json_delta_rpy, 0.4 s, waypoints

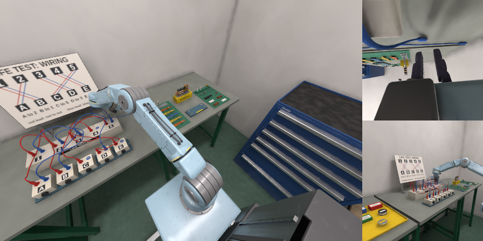R 741 82 922, 20 -54 -82, 94 34 0, 21. Base. Camera 3 138 1497, 54 -40 -74, -60 -80 0

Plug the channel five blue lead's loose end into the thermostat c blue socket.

{"arm": {"position": {"x": -0.9, "y": -41.8, "z": -47.3}, "rotation": {"roll": -4.7, "pitch": -1.8, "yaw": 16.3}, "grip": 0.34}, "base": {"forward": 0.1, "left": 0.2, "turn_left": 0.0}}
